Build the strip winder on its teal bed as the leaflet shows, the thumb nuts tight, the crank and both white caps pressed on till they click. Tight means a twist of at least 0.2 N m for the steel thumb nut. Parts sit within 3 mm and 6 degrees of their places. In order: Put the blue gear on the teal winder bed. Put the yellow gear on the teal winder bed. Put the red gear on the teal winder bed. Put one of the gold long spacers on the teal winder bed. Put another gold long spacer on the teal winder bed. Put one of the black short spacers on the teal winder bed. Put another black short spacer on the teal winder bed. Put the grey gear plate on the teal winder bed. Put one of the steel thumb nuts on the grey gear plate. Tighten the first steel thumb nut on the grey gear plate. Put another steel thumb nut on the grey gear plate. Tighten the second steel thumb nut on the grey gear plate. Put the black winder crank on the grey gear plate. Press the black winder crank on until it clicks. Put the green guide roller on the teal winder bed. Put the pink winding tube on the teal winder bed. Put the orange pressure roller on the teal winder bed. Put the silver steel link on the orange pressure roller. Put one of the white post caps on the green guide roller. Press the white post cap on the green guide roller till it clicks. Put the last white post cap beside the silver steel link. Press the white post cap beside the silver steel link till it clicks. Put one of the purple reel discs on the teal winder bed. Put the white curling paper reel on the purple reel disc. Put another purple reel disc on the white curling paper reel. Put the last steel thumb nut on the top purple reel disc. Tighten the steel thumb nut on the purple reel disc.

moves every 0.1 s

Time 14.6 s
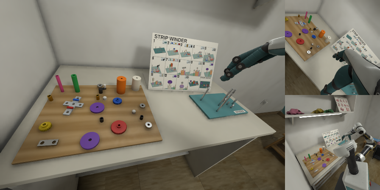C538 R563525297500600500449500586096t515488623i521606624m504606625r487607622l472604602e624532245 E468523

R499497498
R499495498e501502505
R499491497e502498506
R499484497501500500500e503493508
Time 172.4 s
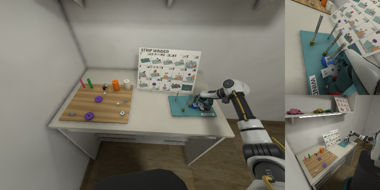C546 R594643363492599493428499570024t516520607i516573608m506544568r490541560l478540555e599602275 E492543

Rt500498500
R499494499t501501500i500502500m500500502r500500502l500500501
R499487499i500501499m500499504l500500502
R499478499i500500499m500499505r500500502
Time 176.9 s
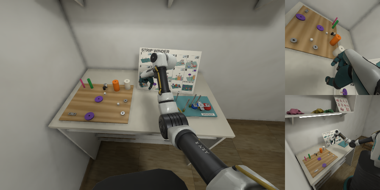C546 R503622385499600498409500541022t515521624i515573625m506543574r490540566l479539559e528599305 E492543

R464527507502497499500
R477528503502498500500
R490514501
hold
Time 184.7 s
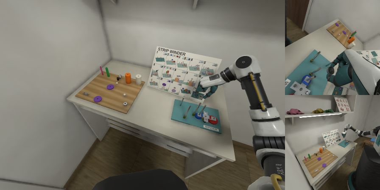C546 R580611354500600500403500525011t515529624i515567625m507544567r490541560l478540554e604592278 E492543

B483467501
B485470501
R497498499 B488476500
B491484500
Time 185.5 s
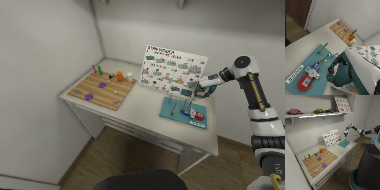C546 R579610354500600500403500525011t515529624i515567625m507544567r490541560l478540554e603593279 E492543

hold
hold
Rt499504499i501495499
hold
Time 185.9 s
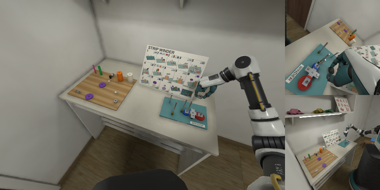C546 R580611354500600500403500525011t515529624i515566625m507544567r490541560l478540554e603593278 E492543

hold
R498511498
R498524496
R498533496
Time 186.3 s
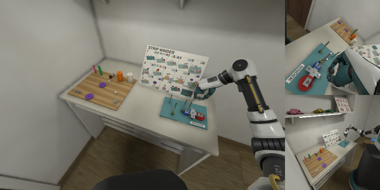C546 R580616354500600500403500525011t514529624i515566625m507544567r490541560l478540554e603595277 E492543

R499533498
R499535499
R499532499t502504499
R499520499
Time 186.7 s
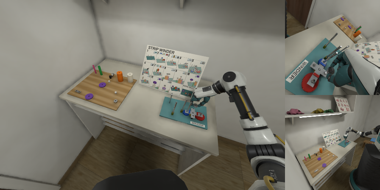C546 R579631354499600500403499525011t514529624i515566625m507544567r490541560l478540554e601601274 E492543

Rt502505499
Rt501504499
Rt500504499
hold
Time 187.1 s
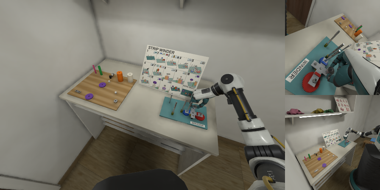C546 R579632354500600500403500525011t515529624i515566625m507544567r490541560l478540554e600601274 E492543

hold
R499504499
R500509498501500499500
R500510498
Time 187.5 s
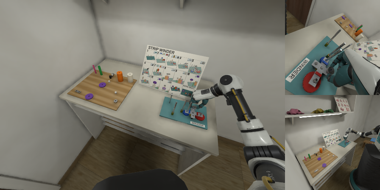C546 R580635354500600500403500525011t515529624i515566625m507544567r490541560l478540554e600602273 E492543

R499505499
R499502499
hold
hold
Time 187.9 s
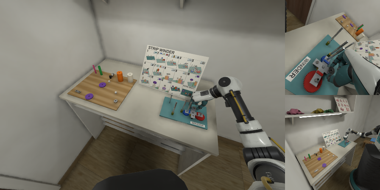C546 R580636354500600501403500525011t515529624i515566625m507544567r490541560l478540554e599603273 E492543

R500500499500521500500t501509498i501491498
R500500499500541500500t502512497i502488497m500500498r500501498l500501499
R499499498500548500500t502514496i502486496m500500497l501501498
R498498498500546500500t502514496i502484495r500501498
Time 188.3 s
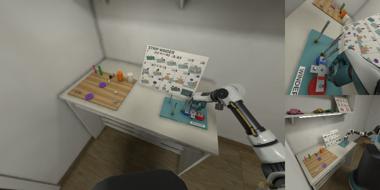C546 R580637354501600500423501564009t514531624i516566625m507544565r490542558l478541553e607600262 E492543

R498498499501545500500t502515496i502482495m500501498r500501498l500501498
R498499499501546500500t503515496
R498499499501548500500m500501499
R498499500500550500500
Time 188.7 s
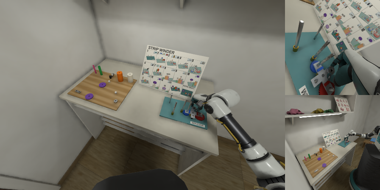C546 R579637354500600500487500599010t514531624i515566625m507545563r490543556l478542551e604607254 E492543

R498499500500552499500
R499499500500554499500
R499499500499554499500
R498499500499545499500
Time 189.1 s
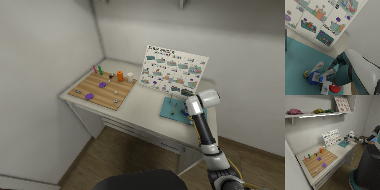C546 R580637354500600500559500581010t515530624i515565625m507545563r490543556l478542551e574626262 E492543

R497499499499524499500
hold
hold
hold
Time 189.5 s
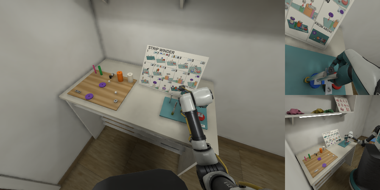C546 R579637354500600500568500573010t514530624i515565625m507545563r490543556l478542551e565628266 E492543

R498499499500498499500t502509498i501491498
R499499499500493500500t500501500i500499500
R500498499500476500500t500498500i500502500
R500497499500458499500t500496500i500504500
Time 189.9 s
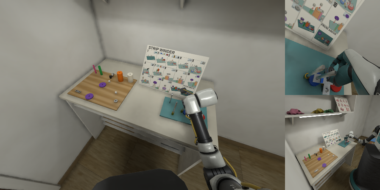C546 R580637354501600499550500586013t515528625i515567626m507545563r490543556l478542551e571627263 E492543

R500497499500449500500t499493500i500506500m500500502r500499502l500499501
R499497499500447501500t500493500m500499505l501498503
R498497499500449501500t500496500i500502500m500500506r500498506l501498506
R498497499500451501500t501499500m499500506r500500504l500500504
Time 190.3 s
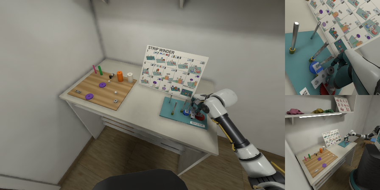C546 R579637354502600499479501598022t515522625i515572626m507545568r490541561l479540555e599611255 E492543

R498497500500453502500m499499505r500499503l500500502
R500497501501454502500m500500502r500500502l500500502
R500498501501454501500m500500502
R500498500500453501500m500500502r500500502
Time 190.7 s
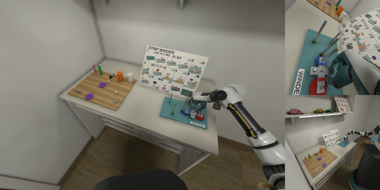C546 R580636354501600500423501564021t516522625i515572626m506544572r490541563l478540558e607600261 E492543

R499498500500451501500t499500500r500500502l500500501
R498498500501460501500
R497497500501479501500m500500501r500500502
Rr500499501l501499501
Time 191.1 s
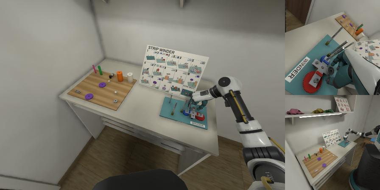C546 R579636354500600501403500525021t515522625i515572626m506544574r490541566l478540559e599603272 E492543

hold
hold
Rt500506500i500494500
hold
